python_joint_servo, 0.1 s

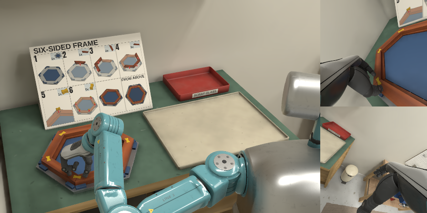R joints 166 68 -81 110 109 -115 47, 371 -333 300, 0 0 -100, 100 0 0, 96, tips 15 -12 123, 21 106 124, 4 106 125. L joints 117 128 -76 123 60 -100 67, 245 648 50, -1 1 -100, -14 -99 -1, 19, tips 15 -23 124, 15 -70 125, 7 -44 74. Torso joints 144. Base. Camera -648 448 891, 83 -4 -56, -3 -100 3
right.servo_j([2.903, 1.194, -1.411, 1.922, 1.911, -2.002, 0.814])
right.gripper.move(0.096)
right.move_thumb(0.015, -0.012, 0.123)
right.move_index(0.021, 0.106, 0.124)
right.move_middle(0.004, 0.106, 0.125)
left.servo_j([2.035, 2.233, -1.325, 2.141, 1.044, -1.740, 1.163])
left.gripper.move(0.019)
left.move_thumb(0.015, -0.023, 0.124)
left.move_index(0.015, -0.070, 0.125)
left.move_middle(0.007, -0.044, 0.074)
torso.move(0.144)
base.move(0.000, 0.000, 0.000)

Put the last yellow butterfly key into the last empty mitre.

left.servo_j([2.033, 2.239, -1.309, 2.172, 1.056, -1.762, 1.179])
left.move_thumb(0.015, -0.024, 0.124)
left.move_index(0.015, -0.071, 0.125)
